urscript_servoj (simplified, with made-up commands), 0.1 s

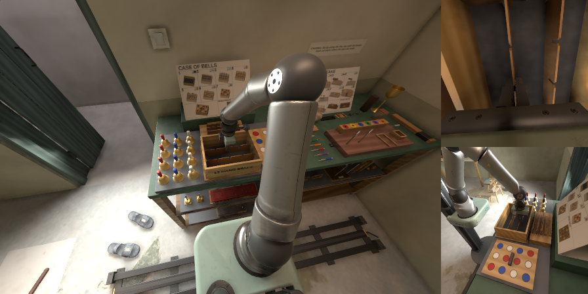R joints 18 29 23 116 -18 39 -73, 493 6 78, 0 0 -100, -100 0 0, 5. Torso joints 517. Camera 7 136 703, 62 -12 -77, -18 -98 0
servoj([0.3223, 0.5103, 0.4090, 2.0238, -0.3228, 0.6726, -1.2735])
rq_move(244)
set_torso([0.517])

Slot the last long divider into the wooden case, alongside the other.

servoj([0.3220, 0.5106, 0.4087, 2.0245, -0.3232, 0.6715, -1.2730])
rq_move(213)
